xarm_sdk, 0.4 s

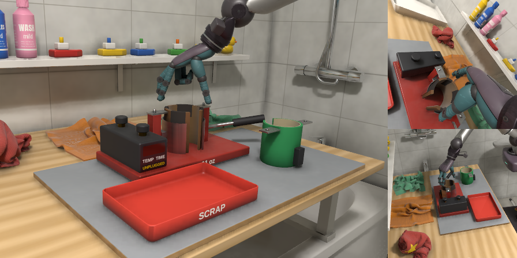R 603 296 164, 0 0 -100, 75 66 0, 96, tips 15 -12 123, 23 105 124, 6 106 125, -10 40 66, -22 40 59. Camera -112 792 324, 78 -57 -26, -59 -81 4
arm.set_servo_cartesian([603.1, 296.2, 164.3, 179.8, 0.0, 131.4])
arm.set_gripper_position(850)
arm.move_thumb(14.6, -11.9, 123.1)
arm.move_index(23.4, 105.5, 124.4)
arm.move_middle(6.1, 106.4, 125.1)
arm.move_ring(-10.3, 40.5, 66.0)
arm.move_little(-21.8, 39.5, 59.2)

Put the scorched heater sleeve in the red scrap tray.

arm.set_servo_cartesian([602.4, 295.9, 134.3, 179.8, 0.0, 131.5])
arm.set_gripper_position(753)
arm.move_thumb(14.6, -0.9, 124.1)
arm.move_index(23.4, 93.5, 125.4)
arm.move_middle(6.1, 93.5, 125.1)
arm.move_ring(-10.3, 40.5, 66.1)
arm.move_little(-21.9, 39.7, 58.7)
